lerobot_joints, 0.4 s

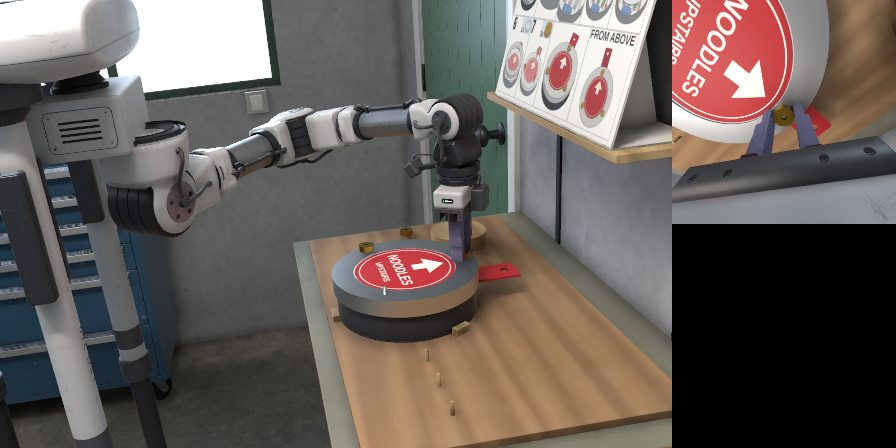R joints -55 91 80 109 -93 -99 159, 713 5 102, 1 1 -100, 56 83 1, 27. Torso joints 647. Base. Camera 426 -1020 564, 8 93 -35, 99 -12 -10
{"j1.pos": -54.6, "j2.pos": 90.5, "j3.pos": 80.4, "j4.pos": 109.0, "j5.pos": -93.1, "j6.pos": -98.9, "j7.pos": 159.4, "grip.pos": 24, "t1.pos": 647.5, "forward.pos": 0.0, "left.pos": 0.0, "turn_left.pos": 0.0}

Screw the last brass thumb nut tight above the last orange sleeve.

{"j1.pos": -54.7, "j2.pos": 91.0, "j3.pos": 79.6, "j4.pos": 108.9, "j5.pos": -93.8, "j6.pos": -99.5, "j7.pos": 159.9, "grip.pos": 37, "t1.pos": 647.5, "forward.pos": 0.0, "left.pos": 0.0, "turn_left.pos": 0.0}
